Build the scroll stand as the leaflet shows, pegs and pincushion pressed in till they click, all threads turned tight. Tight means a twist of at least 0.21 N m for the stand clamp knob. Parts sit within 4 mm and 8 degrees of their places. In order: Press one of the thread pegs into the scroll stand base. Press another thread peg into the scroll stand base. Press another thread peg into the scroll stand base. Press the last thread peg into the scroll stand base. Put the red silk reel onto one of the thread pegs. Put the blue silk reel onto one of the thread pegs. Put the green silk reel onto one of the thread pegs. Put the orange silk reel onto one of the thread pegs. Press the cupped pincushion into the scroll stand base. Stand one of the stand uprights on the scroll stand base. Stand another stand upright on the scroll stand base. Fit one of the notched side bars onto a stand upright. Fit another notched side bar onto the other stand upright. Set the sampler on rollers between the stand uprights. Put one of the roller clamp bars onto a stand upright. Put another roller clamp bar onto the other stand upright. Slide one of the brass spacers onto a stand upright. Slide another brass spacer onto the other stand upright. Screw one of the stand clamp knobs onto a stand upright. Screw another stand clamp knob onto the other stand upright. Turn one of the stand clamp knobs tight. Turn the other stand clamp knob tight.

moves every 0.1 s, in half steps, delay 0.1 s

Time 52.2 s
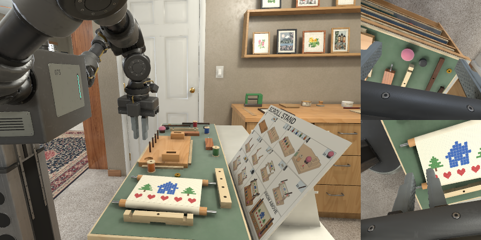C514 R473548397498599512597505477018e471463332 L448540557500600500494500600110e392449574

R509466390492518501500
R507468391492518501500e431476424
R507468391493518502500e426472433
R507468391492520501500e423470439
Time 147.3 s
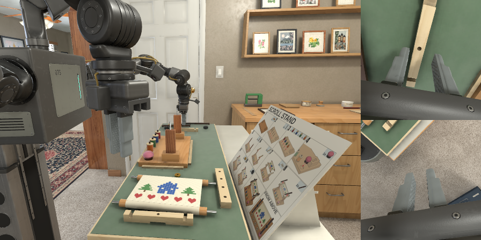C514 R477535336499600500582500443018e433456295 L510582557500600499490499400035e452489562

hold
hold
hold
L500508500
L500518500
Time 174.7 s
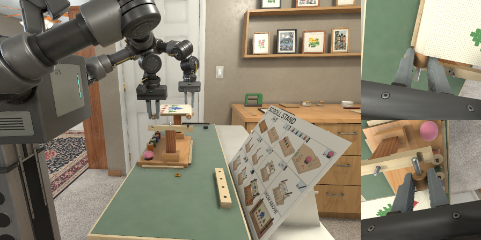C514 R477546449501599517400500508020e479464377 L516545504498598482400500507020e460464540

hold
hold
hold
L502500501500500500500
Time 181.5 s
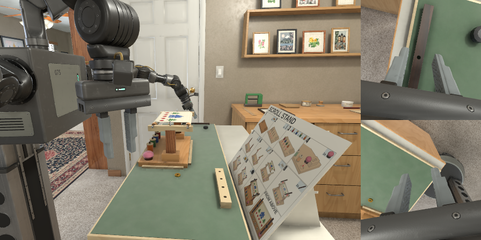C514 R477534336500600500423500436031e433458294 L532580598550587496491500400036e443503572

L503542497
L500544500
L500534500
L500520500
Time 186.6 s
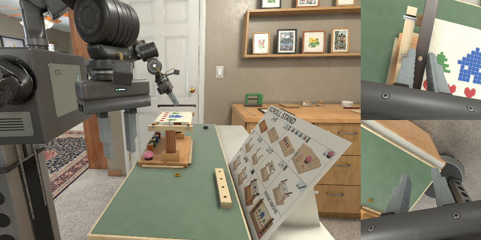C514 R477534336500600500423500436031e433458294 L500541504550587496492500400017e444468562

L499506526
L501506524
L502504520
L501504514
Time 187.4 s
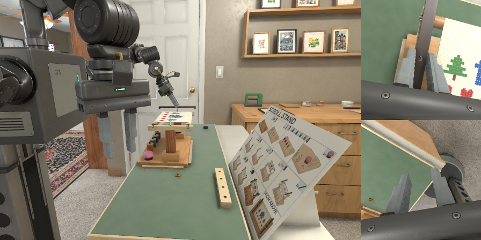C514 R477534336500600500423500436031e433458294 L501545511550586496492500400017e441473567

L500508500
hold
hold
L497506500500500497500
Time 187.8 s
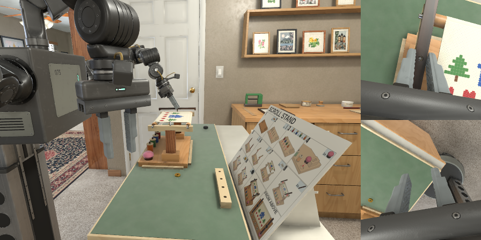C514 R477534336500600500423500436031e433458294 L501546511550586496492500400017e441474567

L494510501499500494500
L497512500499500494500
L500512500
L503508500
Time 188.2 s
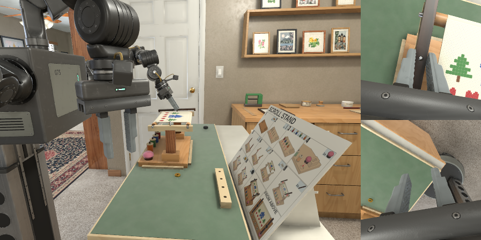C514 R477534336500600500423500436031e433458294 L500548511553585496492500400017e441475568

L508504499
L506502499500500503500
L503504500499498507500e505492494
L500504500501498506500
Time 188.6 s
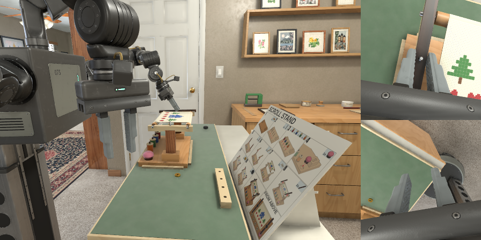C514 R477534336500600500423500436031e433458294 L501549511552586496492500400017e442476568

L497502500
hold
hold
hold
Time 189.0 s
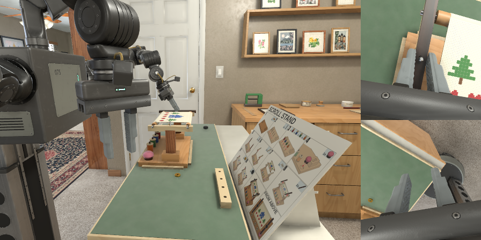C514 R477534336500600500423500436031e434458294 L501550511550586496493500400017e442475567

L498500499500500500511
hold
hold
hold
hold
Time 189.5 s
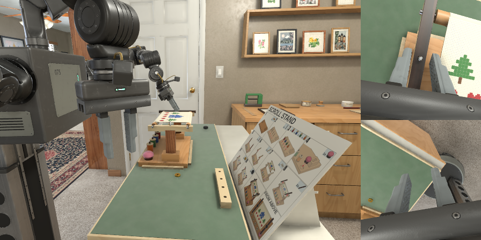C514 R477534336500600500423500436031e434458293 L501550510550586496493500400028e442475567

hold
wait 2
L499476507499500502500
L497454519500500503508
L498456540501500508500
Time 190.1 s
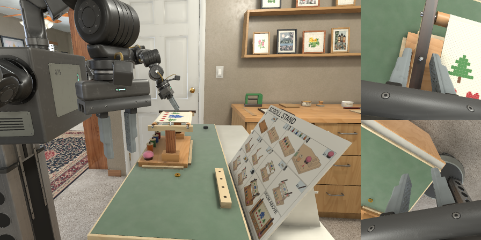C514 R477534336500600500423500436031e433458293 L501547511550587496493499400028e442474567

L497476560500500513500
L496508577500498516500
L494538586502498517500e467526530
L495554590500498518500e473530527
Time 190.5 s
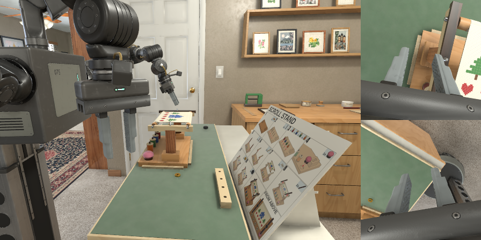C514 R477534336500600500423500436031e433458293 L500544524541591497494499400036e434474572

L495554590500498518500
L493556590500498518500
L493558590503498518500
L495556590503498518500
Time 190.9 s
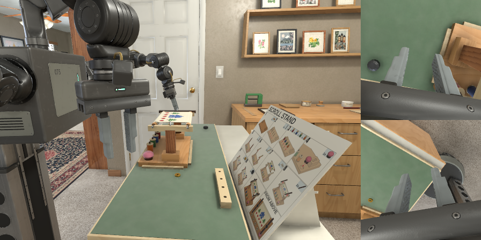C514 R477534336500600500423500436031e434458293 L499556543529596497495498400036e429481577

L495554590500498518500
L494556591500496518500
L493554590503496518500e515514494
L494554589503498518500e526512488
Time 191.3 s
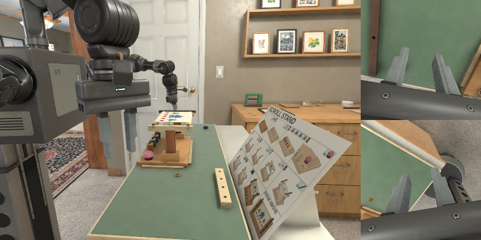C514 R477534336500600500423500436031e434458293 L498568562516599498497498400036e429486579

L496552586502498517500e531514484
L496546577503498515500
L495538566503498513500
L497526544504500508500
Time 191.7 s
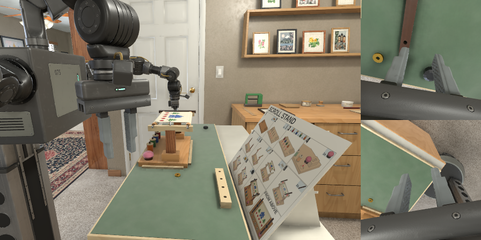C514 R477534336500600500423500436031e433458293 L497578579503600499498499400036e435489576

L497516529502500504500
L500506513
hold
hold
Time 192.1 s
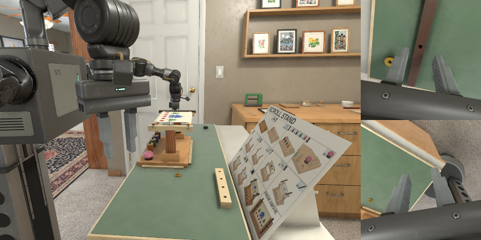C514 R477534336500600500423500436031e433458294 L496581584501600500498500400036e439492574

hold
L500510500
L498522499
L500538500502498501500
L500546500
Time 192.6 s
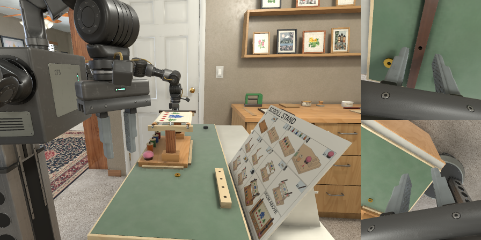C514 R477534336500600500423500436031e433458294 L496583584501600500498500400036e439493574

L500542500
L500528500
L500514500
hold
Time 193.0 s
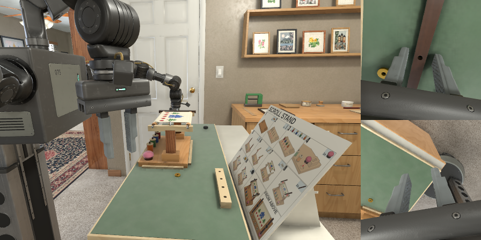C514 R477534336500600500423500436031e433458294 L496591584500600500499500400036e441497573

hold
L498500499499500502464
hold
hold
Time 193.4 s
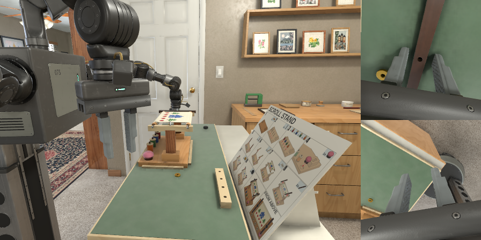C514 R477534336500600500423500436031e433458294 L496592584500600500499500400032e441498573

hold
hold
hold
L501474493
L499450479
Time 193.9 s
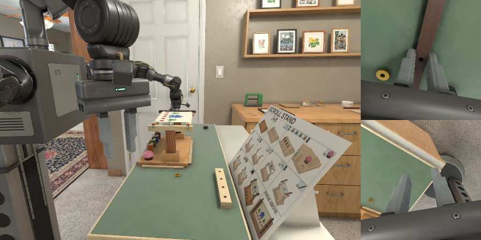C514 R477534336500600500423500436031e433458294 L496592584499600500499500400017e441498573

L500436448
L499436421500502500500
L500434406
L499436405
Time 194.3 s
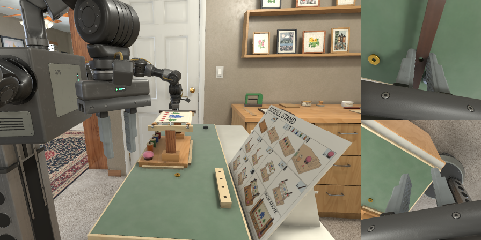C514 R477534336500600500423500436031e434458294 L496580575500600500499500400017e439491574

L500434406499502502500e510450482
L500434406e512440476
L499432405e516434469
L499432405499502502500e519438464
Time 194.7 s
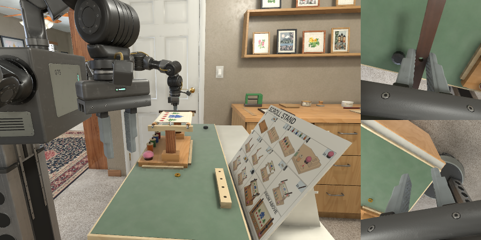C514 R477534336500600500423500436031e433458294 L496567555500600500498500400017e440482571

L499432405e519436459
L499434405e520436454
L499438405500502500500e521444453
L500442403e521444447
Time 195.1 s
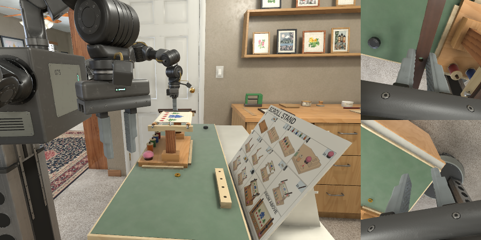C514 R477534336500600500423500436031e434458294 L496553536500600500497500400017e443468563

L501450399e523444438
L499460398e526456438
L499474395499502502500e532472440
L500482391
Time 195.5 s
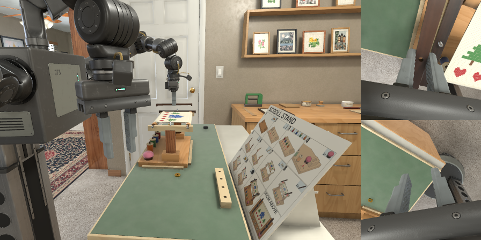C514 R477534336500600500423500436031e433458294 L496542512500600501496501400017e450456548

L501492389500502500500
L500498388500502500500
L498500384
L500500385497502500500e534494419
